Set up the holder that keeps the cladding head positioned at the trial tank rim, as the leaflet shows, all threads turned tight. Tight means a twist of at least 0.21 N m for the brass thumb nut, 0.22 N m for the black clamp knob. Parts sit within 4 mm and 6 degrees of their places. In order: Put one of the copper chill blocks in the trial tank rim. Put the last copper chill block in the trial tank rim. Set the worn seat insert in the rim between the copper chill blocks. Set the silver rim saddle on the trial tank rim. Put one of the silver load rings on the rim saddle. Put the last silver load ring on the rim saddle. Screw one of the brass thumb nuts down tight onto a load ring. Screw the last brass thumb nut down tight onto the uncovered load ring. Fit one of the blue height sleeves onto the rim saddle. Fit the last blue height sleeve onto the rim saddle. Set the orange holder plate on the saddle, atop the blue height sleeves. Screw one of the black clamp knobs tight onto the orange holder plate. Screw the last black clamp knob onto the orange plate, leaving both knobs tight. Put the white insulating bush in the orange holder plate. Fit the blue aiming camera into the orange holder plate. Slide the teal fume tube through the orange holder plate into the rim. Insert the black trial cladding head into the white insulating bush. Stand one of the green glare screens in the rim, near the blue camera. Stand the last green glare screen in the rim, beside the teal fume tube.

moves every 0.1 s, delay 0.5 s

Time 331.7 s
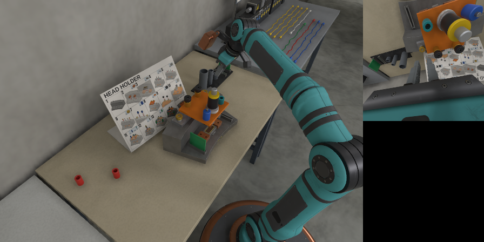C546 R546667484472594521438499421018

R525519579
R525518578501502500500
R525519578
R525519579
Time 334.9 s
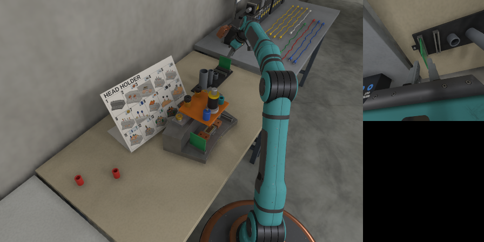C546 R579712589473594523437500423021

R500506499
R499502499500500500479
hold
hold
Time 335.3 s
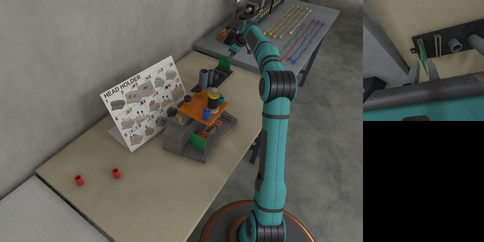C546 R579718589471594521441500419021

hold
R499497498
R500491498
R500482498
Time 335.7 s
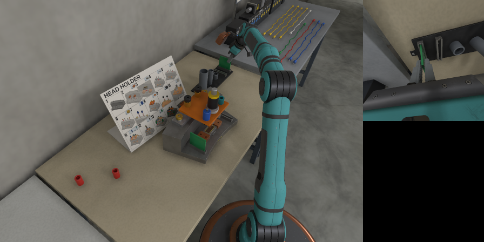C546 R579721589471594521441500419004

R500468499
R499457497
R498448490
R497446479
R495454461
R493466443
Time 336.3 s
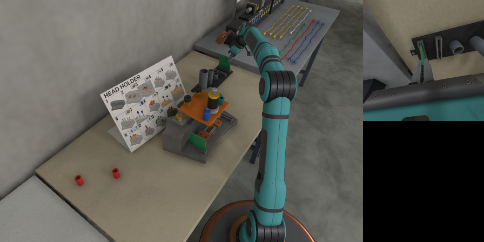C546 R579719589471594521441500419004

R491476428
R490482421
R490485418
R490487417
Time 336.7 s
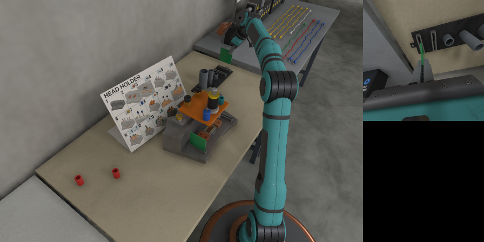C546 R578703586471594521441500419004

R490487416
R490487416
R489487416
R489487416
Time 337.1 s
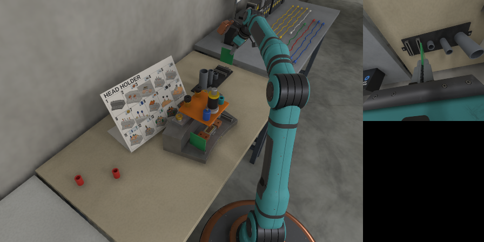C546 R576694565471593521441500419004

R489486416
R490486417
R490487418499500500500
R490489420
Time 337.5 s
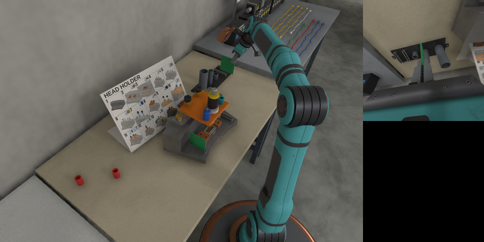C546 R572690536471593521441500419004

R492496428
R493507439
R495526457
R497543473
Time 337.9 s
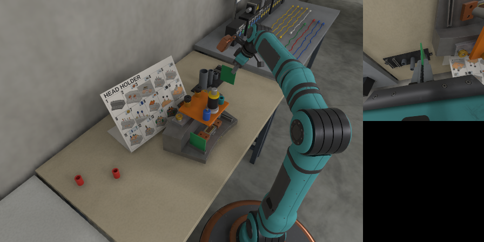C546 R569686508471593521441500419004

R499552486
R499551494
R500539497
R500526499
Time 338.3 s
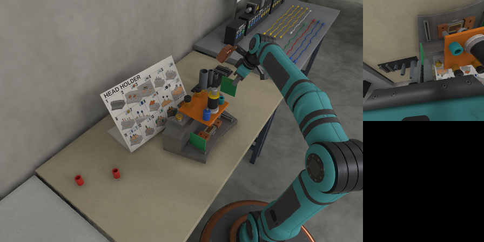C546 R566684482472594521441500419004

R501513499
R500506499
hold
hold
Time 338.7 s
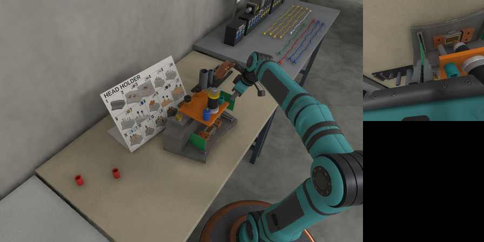C546 R565700476471594520441499419004

hold
hold
hold
R501499499
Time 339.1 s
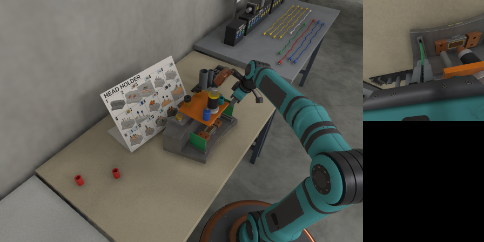C546 R565708476471594520441500419004

R502499500
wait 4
R500502499
R500506499
R500509499
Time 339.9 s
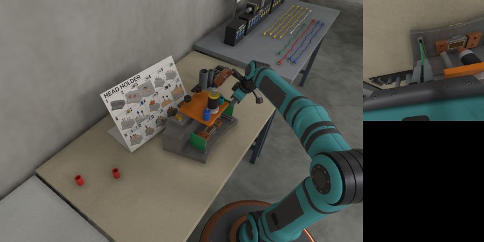C546 R565708476471594520441500419004

R500509499
R500510499501500500500
R500511499
R500511499
R500510499
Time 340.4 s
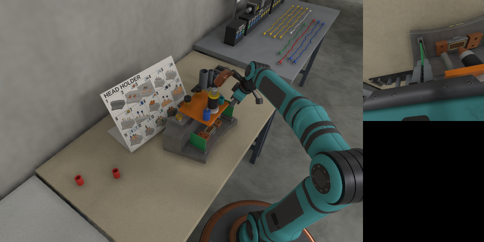C546 R565709476471594520441500419004

hold
hold
hold
hold
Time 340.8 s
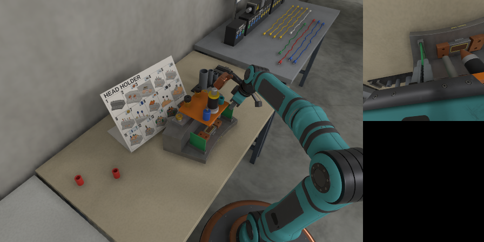C546 R565713476471594521441500419004

R500499499500500500511
hold
hold
hold
R500496499
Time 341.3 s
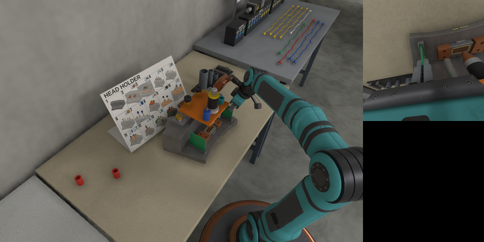C546 R565715476471594521441500419004

R500489499
R502476499
R504460500
R511445500500500500520
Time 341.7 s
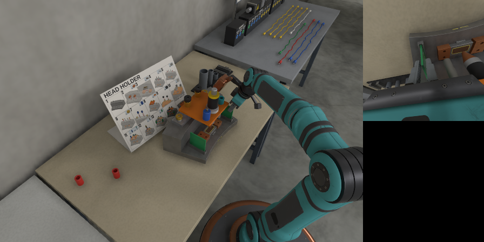C546 R565716476472594521441500419015

R520435499
R532436499500500500537
R541444499
R544458499
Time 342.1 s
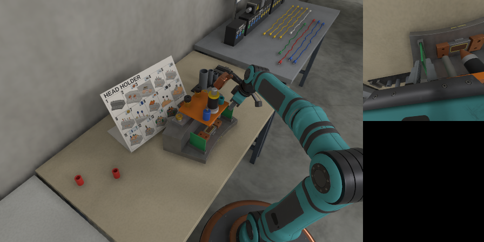C546 R565711476471594521441500419015

R540473499
R530487499
R518500499
R508505499
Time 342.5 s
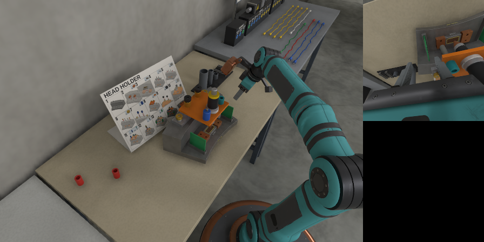C546 R573690476471593521441500419060

hold
hold
hold
hold
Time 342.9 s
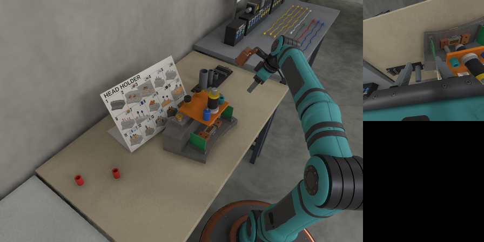C546 R585681476471593521441500419060

hold
hold
hold
hold
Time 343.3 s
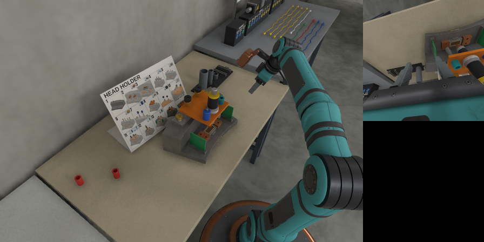C546 R586683476471594521441500419060

hold
hold
hold
hold
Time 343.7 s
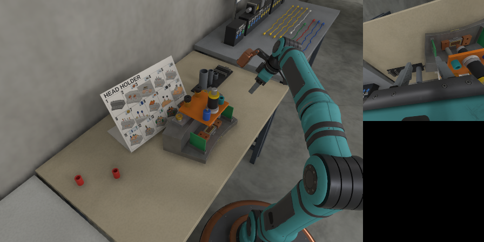C546 R586683476471594521441500419060

hold
hold
hold
hold
